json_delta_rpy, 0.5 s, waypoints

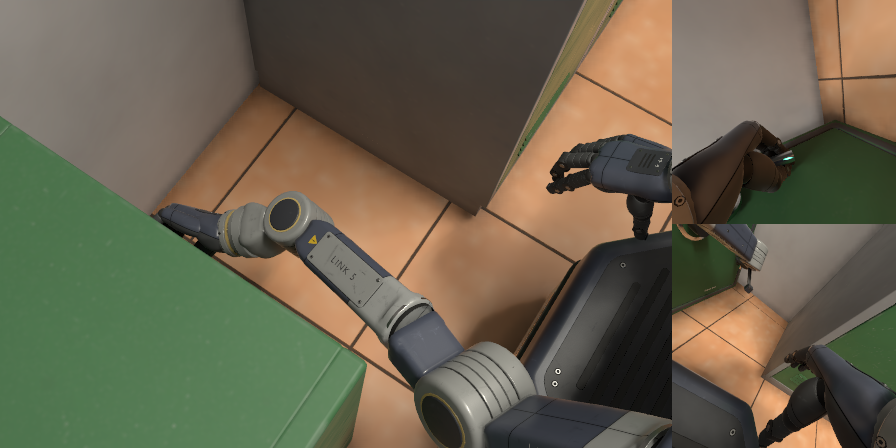R 272 -117 297, 0 0 -100, 100 0 0, 96, tips 15 -12 123, 21 106 124, 4 106 125, -13 107 122, -28 104 102. L 713 233 182, 27 82 -51, -91 39 13, 0, tips 16 -47 121, 22 -51 125, 5 -43 121, -9 -31 110, -27 -52 109. Camera 333 372 1187, 20 -30 -93, -83 -56 0

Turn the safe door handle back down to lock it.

{"right": {"position": {"x": -0.3, "y": -0.2, "z": 0.3}, "rotation": {"roll": 0.0, "pitch": -0.1, "yaw": 0.0}}, "left": {"position": {"x": 20.3, "y": -13.2, "z": 15.2}, "rotation": {"roll": -5.6, "pitch": -6.0, "yaw": 0.2}, "thumb": {"thumb_x": 4.6, "thumb_y": -27.2, "thumb_z": -14.9}, "index": {"index_x": -3.8, "index_y": 19.8, "index_z": -10.0}, "middle": {"middle_x": -0.5, "middle_y": -0.2, "middle_z": -0.1}, "ring": {"ring_x": -3.3, "ring_y": -12.9, "ring_z": 10.3}, "little": {"little_x": 0.1, "little_y": 0.2, "little_z": -0.1}}}
